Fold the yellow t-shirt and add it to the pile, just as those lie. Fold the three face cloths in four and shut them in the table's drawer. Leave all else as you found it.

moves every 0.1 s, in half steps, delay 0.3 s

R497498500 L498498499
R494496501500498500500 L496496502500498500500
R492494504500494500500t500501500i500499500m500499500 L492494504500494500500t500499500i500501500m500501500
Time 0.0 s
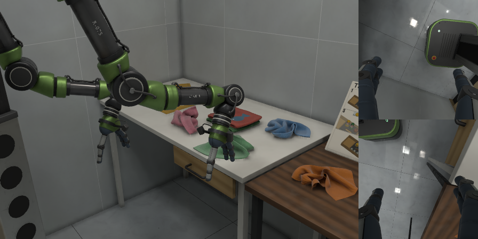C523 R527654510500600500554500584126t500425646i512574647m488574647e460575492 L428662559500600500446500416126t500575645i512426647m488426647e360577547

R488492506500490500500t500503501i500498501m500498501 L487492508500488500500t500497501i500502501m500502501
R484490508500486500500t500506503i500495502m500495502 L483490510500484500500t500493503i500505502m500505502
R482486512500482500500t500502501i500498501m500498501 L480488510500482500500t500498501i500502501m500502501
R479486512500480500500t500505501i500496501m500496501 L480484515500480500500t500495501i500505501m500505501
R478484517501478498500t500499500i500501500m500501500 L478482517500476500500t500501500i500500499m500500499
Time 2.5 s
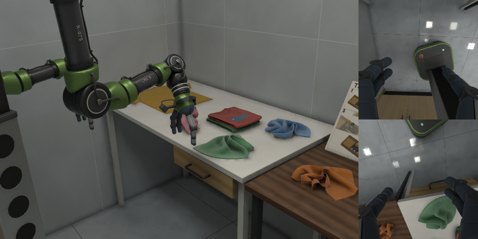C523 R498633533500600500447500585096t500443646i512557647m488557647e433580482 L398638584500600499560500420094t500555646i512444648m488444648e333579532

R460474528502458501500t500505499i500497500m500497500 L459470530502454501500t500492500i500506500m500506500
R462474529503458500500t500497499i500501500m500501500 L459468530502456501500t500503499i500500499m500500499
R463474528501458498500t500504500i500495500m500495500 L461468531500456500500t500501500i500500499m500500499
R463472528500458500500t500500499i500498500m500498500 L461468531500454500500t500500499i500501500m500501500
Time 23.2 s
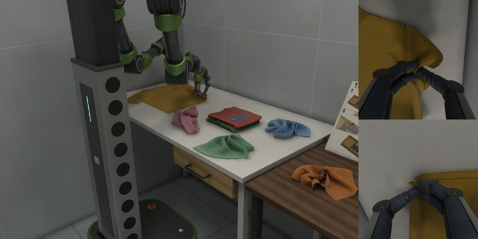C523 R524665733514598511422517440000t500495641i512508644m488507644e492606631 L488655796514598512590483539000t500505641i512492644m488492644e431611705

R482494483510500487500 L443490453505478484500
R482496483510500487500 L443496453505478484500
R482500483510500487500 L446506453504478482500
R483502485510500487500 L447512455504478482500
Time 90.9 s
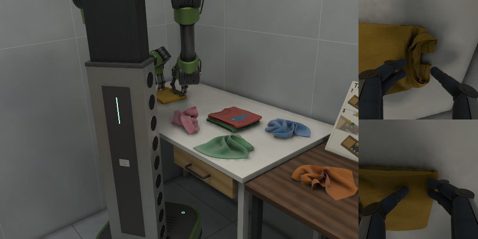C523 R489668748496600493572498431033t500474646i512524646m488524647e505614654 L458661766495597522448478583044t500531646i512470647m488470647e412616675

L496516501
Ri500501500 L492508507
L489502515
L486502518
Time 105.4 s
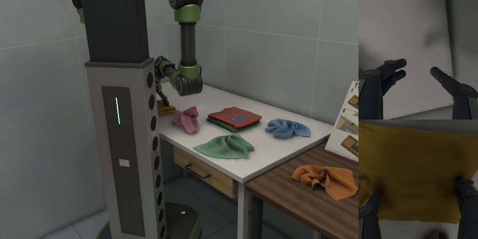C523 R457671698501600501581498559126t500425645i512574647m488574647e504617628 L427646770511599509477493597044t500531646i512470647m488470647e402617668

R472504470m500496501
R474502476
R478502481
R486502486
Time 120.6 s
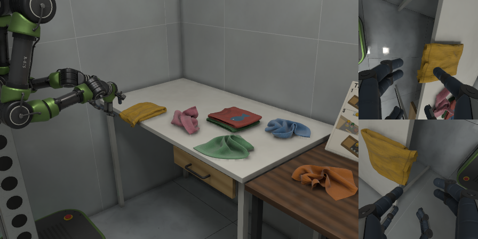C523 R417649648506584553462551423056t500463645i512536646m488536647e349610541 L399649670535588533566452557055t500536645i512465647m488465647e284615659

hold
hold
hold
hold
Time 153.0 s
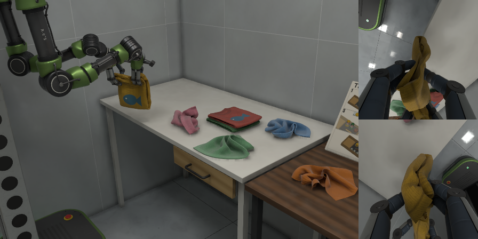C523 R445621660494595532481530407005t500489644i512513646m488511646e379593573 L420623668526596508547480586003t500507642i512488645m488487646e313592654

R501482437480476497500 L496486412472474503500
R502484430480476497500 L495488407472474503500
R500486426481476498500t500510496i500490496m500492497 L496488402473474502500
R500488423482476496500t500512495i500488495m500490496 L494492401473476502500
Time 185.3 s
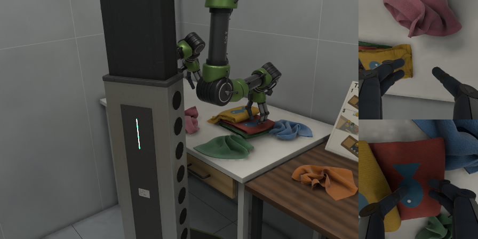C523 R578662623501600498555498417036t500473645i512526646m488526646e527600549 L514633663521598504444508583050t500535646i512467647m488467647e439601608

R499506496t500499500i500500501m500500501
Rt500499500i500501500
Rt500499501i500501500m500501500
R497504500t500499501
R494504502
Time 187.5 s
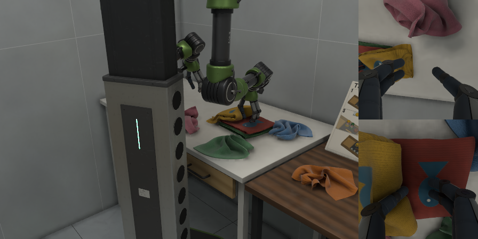C523 R571663634501600499560499420036t500473646i512526647m488526646e531600550 L514633663521598504444508583050t500535646i512467647m488467647e439601608

R483504517499498498500
R486506514500498500500t500495501
R486506512500498500500
R489504509
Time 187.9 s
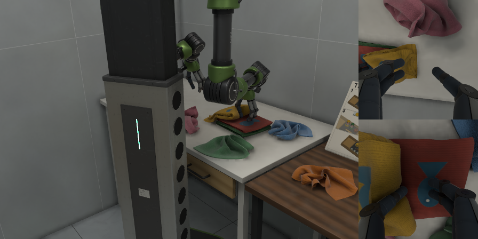C523 R569663638501600499561498421038t500471646i512526647m488526646e533600552 L514633663521598504444508583050t500535646i512467647m488467647e439601608

R491504508499498498500t500496501
hold
hold
hold
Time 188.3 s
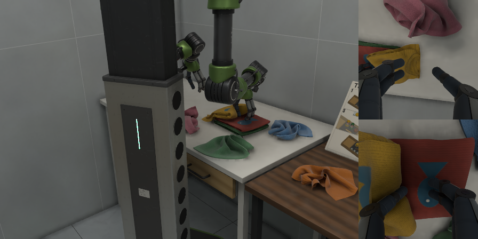C523 R567663640501600499562499421038t500471646i512526647m488526646e534601553 L514633663521598504444508583050t500535646i512467647m488467647e439601608

hold
hold
Rt500496501
hold
Rt500496502
hold
hold
Rt500496501
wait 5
Rt500496500
Rt500495500i500501500m500501500
R500498494501500502500
R504486492505500506500t500493501i500503500m500503500
R510474487511500509500i500502500
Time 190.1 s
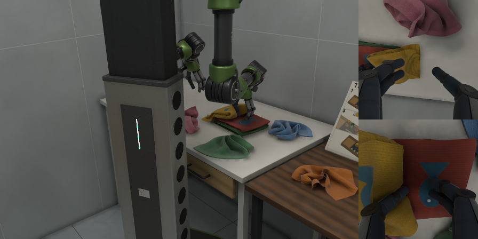C523 R566663641501600499562499422036t500472646i512526647m488526646e534601553 L514633663521598504444508583050t500535646i512467647m488467647e439601608

R516464482517502514500t500494500i500504500m500504500
R525468474523502518500t500499499
R533476467527504519500t500500499i500504500m500505500
R542484462527504519500t500500499i500504500
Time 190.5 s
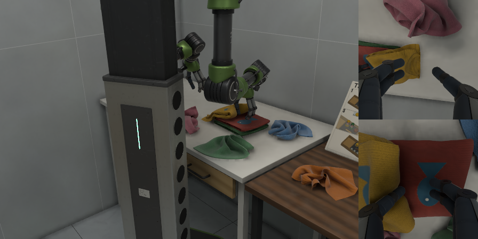C523 R567661640498600502562503422044t500467646i512528647m488528647e533601552 L514633664521598504444508583050t500535646i512467647m488467647e439601608

R549490456528504521500t500498500i500504500m500505500
R552494456528504521500t500497500i500505500m500504500
R552496459528504521500t500497500m500504500
R538502468523504518500t500497500i500503500m500503500
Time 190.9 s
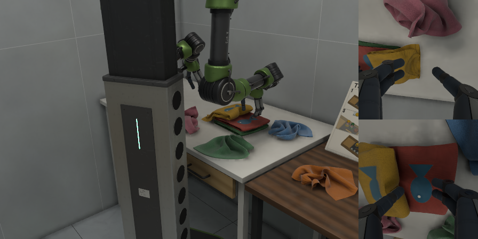C523 R574656634485597520558525423051t500465645i512533647m488533646e529600551 L514633663521598504444508583050t500535646i512467647m488467647e439601608

R525510479517504511500i500502500
R511524488
R503538495504502502500
R500542497
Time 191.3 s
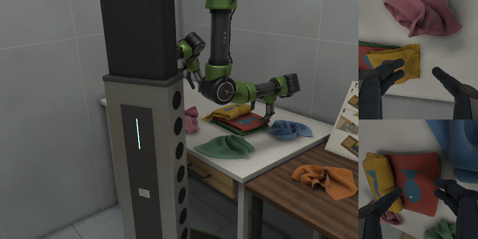C523 R582655628475590535553543427057t500462645i512537647m488537646e530600555 L514633664521598504444508583050t500535646i512467647m488467647e439601608

R499538498500500500500
R500524500
R497510503
R497502505
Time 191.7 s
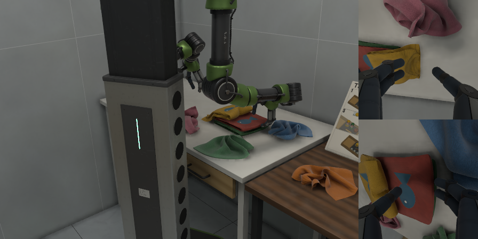C523 R583661627472588540550548428059t500461645i512538647m488537646e531601557 L514633663521598504444508583050t500535646i512467647m488467647e439601608

R494500508
R492500512
R489500515
R487500516
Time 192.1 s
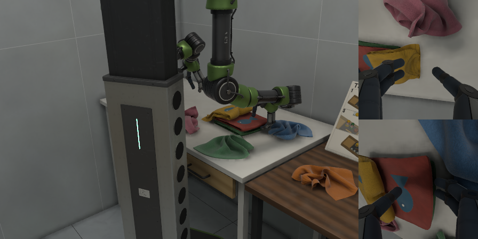C523 R583664628472588539551548428059t500461645i512538647m488537646e532601557 L514633663521598504444508583050t500535646i512467647m488467647e439601608

R487500516
R486498517
R484498516
R484498518
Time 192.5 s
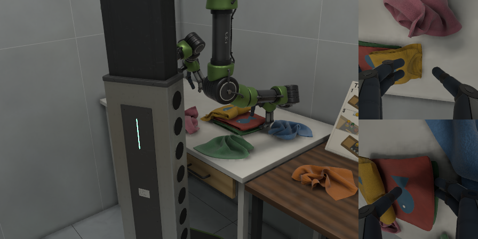C523 R581664631473588539551548428060t500461645i512538647m488538646e532601557 L514633663521598504444508583050t500535646i512467647m488467647e439601608

R483498520
R483498520
R483498520
R484500518
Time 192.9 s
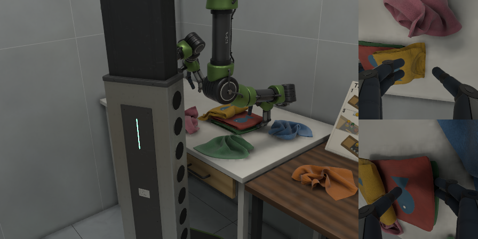C523 R579664634473588539551548428060t500461645i512538647m488538646e532601556 L514633663521598504444508583050t500535646i512467647m488467647e439601608

R484500518
R486498514
R489498512
Rm500499500
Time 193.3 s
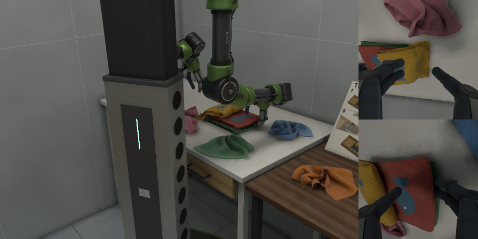C523 R576664638472588539551548428060t500461645i512538647m488539646e532601556 L514633663521598504444508583050t500535646i512467647m488467647e439601608

hold
Rm500498500
hold
hold
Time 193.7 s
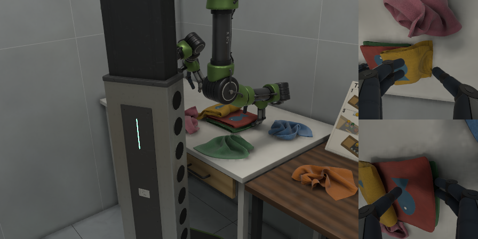C523 R575664640472588539551548428060t500461645i512538647m488539647e532601555 L514633663521598504444508583050t500535646i512467647m488467647e439601608

hold
R500492497497500500500m500499500
R500482494496498498500t500505500i500496500m500496500
R500472494493498495500t500513498i500490499m500490499
R499466493491496495500t500516497i500488498m500488498
R496464495489496493500t500521494i500483496m500483496
R492464499488496492500t500497502i500500501m500500501
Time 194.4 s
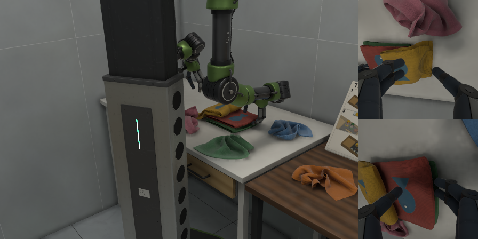C523 R575663639473589538551546428056t500463645i512536647m488536647e532601555 L514633663521598504444508583050t500535646i512467647m488467647e439601608

R482466507485496489500i500504502m500504502
R471466519484494487500t500491503i500504502m500504502
R459468529486494486500t500498501
R451472538486494486500t500503500i500497500m500497500
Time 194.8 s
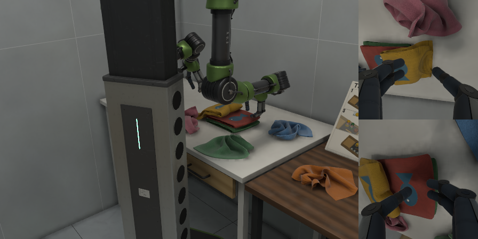C523 R575657639476592532555540426026t500480642i512523644m488523644e531601554 L514633663521598504444508583050t500535646i512467647m488467647e439601608

R445478541486494486500t500506499i500496499m500496499
R444480545486494486500t500503500i500498500m500497500
R446486545487494488500t500504499i500497500m500497500
R446492545487494488500t500510498i500492499m500493499
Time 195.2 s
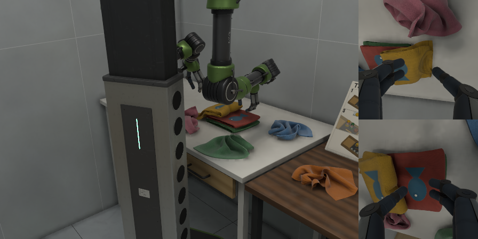C523 R567651644484597520561526425037t500472645i512527646m488527646e532600553 L514633663521598504444508583050t500535646i512467647m488467647e439601608

R448500547487494488500t500500501i500500501m500500501
R445504546485494489500t500506499i500495499m500495499
R449508545485494489500t500498502i500500501m500499501
R455514540487494488500t500503500i500497500m500497500
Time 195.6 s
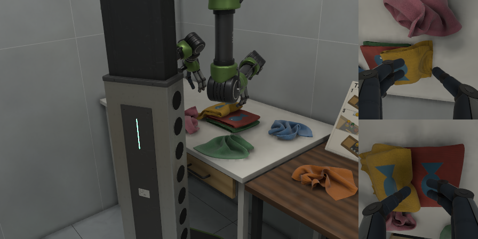C523 R558649652492599511565513426024t500480644i512521646m488522646e535601555 L514633663521598504444508583050t500535646i512467647m488467647e439601608

R469522526489496491500t500498501i500500501m500500501
R483528514492498494500
R493532504
R497534500
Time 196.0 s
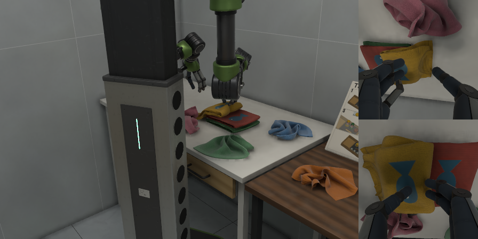C523 R549652660499600501569501427022t500481645i512520646m488520646e539601563 L514633664521598504444508583050t500535646i512467647m488467647e439601608

R499532498
R499524498
R499514498
hold
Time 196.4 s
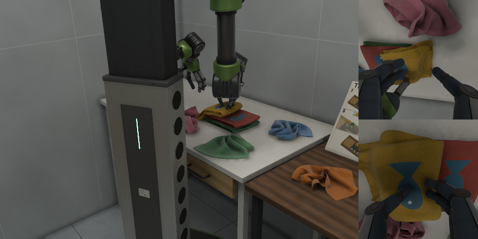C523 R548658661501600498569498428024t500479645i512520647m488520647e539601566 L514633663521598504444508583050t500535646i512467647m488467647e439601608

hold
hold
Rm500499500
hold
R502504496
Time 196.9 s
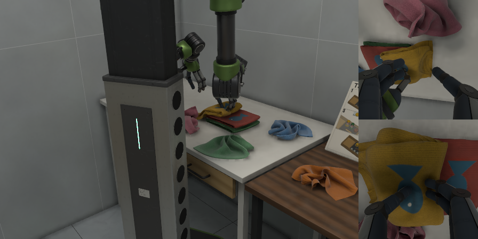C523 R548660661501600499569498428024t500479645i512520647m488520647e539601566 L514633663521598504444508583050t500535646i512467647m488467647e439601608

R505504493t500499501
R508504488
R511504483500502500500
R515504480500504500500
R515504477m500501500
R518502477499504498500t500501499
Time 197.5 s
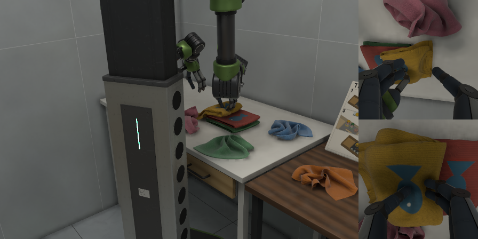C523 R549659661501600499569498428024t500478646i512519646m488519647e539601565 L514633663521598504444508583050t500535646i512467647m488467647e439601608

R516502476499504498500t500502499
R516502476i500502501
R515502477500504500500m500501500
R516502479i500503501m500502500
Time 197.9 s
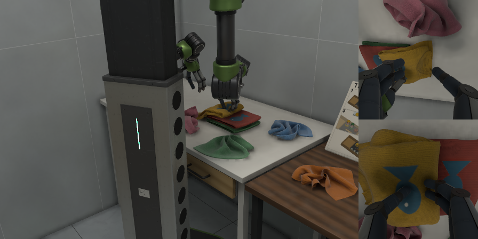C523 R551660658501600499568499426025t500477646i512519646m488519646e538601563 L514633663521598504444508583050t500535646i512467647m488467647e439601608

R516502479500504500500t500502499
R513502481t500503499
R508502485
R505500491t500502500i500502500
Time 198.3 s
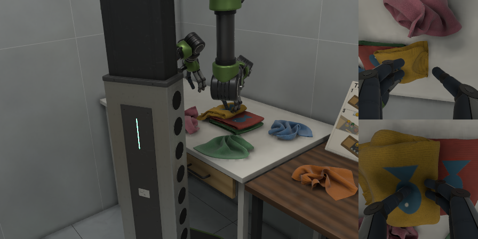C523 R554660655501600499566499425025t500478646i512519647m488520646e538601560 L514633663521598504444508583050t500535646i512467647m488467647e439601608

hold
R502500496
hold
hold
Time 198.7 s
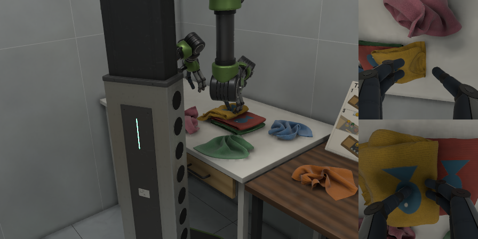C523 R556660652501600499565499424024t500479645i512520647m488520646e537601558 L514633663521598504444508583050t500535646i512467647m488467647e439601608

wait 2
Rm500500501
hold
Ri500500501
Rt500500501i500500501
hold
Ri500500499
hold
Rt500501500i500500499
R500498497501500502500t500500499i500501500m500502500
R500490497503500503500i500500501m500501500
R502480496508498506500t500498500i500502501m500503500
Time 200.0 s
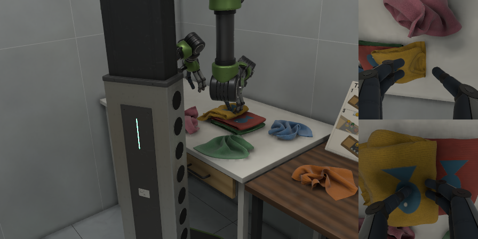C523 R556660652501600499565499424024t500479646i512520646m488520647e537601558 L514633663521598504444508583050t500535646i512467647m488467647e439601608

R503474495512496511500t500498500i500501500m500502500
R508474491518496516500t500497500i500502500m500503500
R512482487524496522500t500499500i500501500m500500499
R519488482529498525500t500497500i500503500m500503500
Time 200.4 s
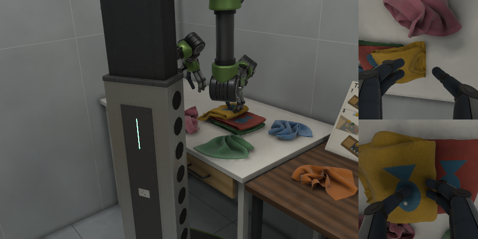C523 R556657652498600502566503425026t500478646i512521647m488521647e537601558 L514633664521598504444508583050t500535646i512467647m488467647e439601608

R523494475532500528500t500499500i500501500m500501500
R523498475532500528500t500497500i500503500m500503500
R517500480528500524500
R511508488518500516500m500502500
